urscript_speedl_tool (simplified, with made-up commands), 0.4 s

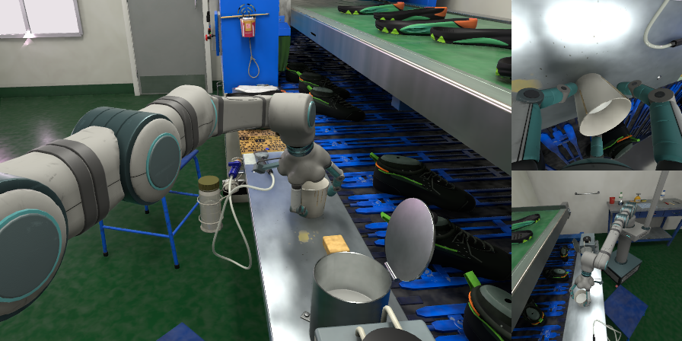R 133 509 903, 21 89 40, 41 -45 79, 82, tips 0 -50 178, 44 26 179, -44 26 179. Camera 559, 0 44 90, 100 1 0

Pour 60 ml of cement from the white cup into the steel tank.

speedl(in_tool([0.000, 0.006, -0.012, 0.00, 0.00, 0.00]), a=5)
rq_move(167)
set_thumb([0.000, 0.027, -0.007])
set_index([-0.036, -0.018, -0.011])
set_middle([0.030, -0.017, -0.010])
